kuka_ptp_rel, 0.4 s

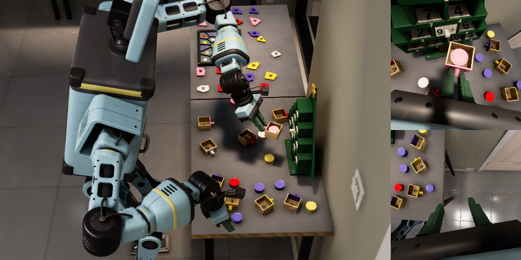R joints 75 96 -71 134 76 -63 27, 349 -401 200, 34 8 -94, 25 -97 0, 50. L joints 107 23 -110 110 50 -58 76, 495 11 167, 51 -26 -82, -45 -89 0, 10. Torso joints 491. Base. Camera 283 -1342 1639, -1 67 -74, 100 -1 -3

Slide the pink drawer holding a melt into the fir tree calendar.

R: PTP_REL {A1 0.03, A2 0.06, A3 0.03, A4 0.05, A5 0.03, A6 0.01, A7 -0.01}
L: PTP_REL {A1 1.40, A2 -2.37, A3 2.80, A4 -0.20, A5 2.00, A6 -11.87, A7 13.21}
L: GRIP(6.9)
